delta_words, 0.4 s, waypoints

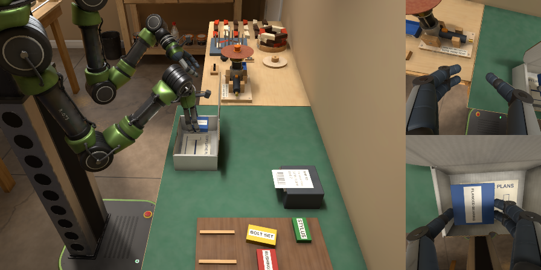R -50 715 945, 19 98 0, -1 0 -100, 67, tips 0 -42 145, 12 43 147, -12 42 146. L -52 640 1206, 65 76 0, 3 -3 -100, 45, tips 0 32 146, 12 -30 147, -12 -30 147. Base. Camera 813, -2 64 77, 100 3 0

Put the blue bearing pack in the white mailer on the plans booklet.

R right 7 down 53 tipaway 0 close 14t500510499i500490499m500491499 L right 0 tipaway 0 close 1t500500500i500500500m500500500 B500500500
